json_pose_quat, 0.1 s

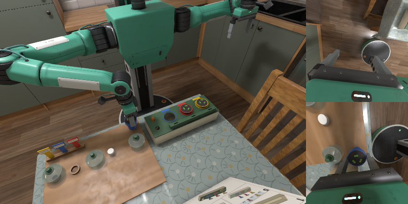R 449 -241 82, 1 0 -100, -100 2 -1, 57. L 338 441 285, 0 1 -100, 0 -100 -1, 110. Camera 913 -303 635, -66 26 -71, 42 91 -6
{"right": {"position": [0.449, -0.241, 0.082], "rotation": [0.002, -0.701, 0.713, -0.004], "gripper": 0.057}, "left": {"position": [0.338, 0.441, 0.285], "rotation": [0.003, -1.000, 0.000, -0.001], "gripper": 0.110}}

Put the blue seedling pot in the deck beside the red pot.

{"right": {"position": [0.451, -0.237, 0.121], "gripper": 0.053}}
